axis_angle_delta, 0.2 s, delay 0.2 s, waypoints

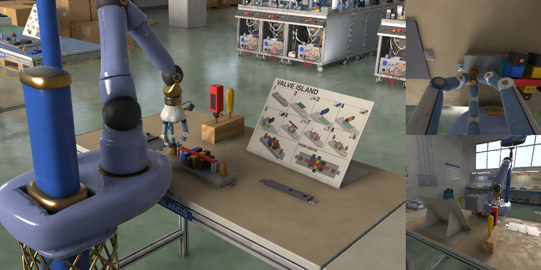R 351 110 72, 0 1 -100, -46 -89 -1, 14, tips 0 -15 146, 13 8 146, -12 8 146. Base. Camera -696 -1105 716, 65 67 -36, 71 -70 0

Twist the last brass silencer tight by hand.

position: 0.0 0.1 0.4; rotation: 0.00 0.00 1.00 9.0; gripper: 1.5; thumb: 0.0 0.0 0.0; index: 0.0 0.0 0.0; middle: -0.1 0.0 0.0
base: 0.0 0.0 0.0
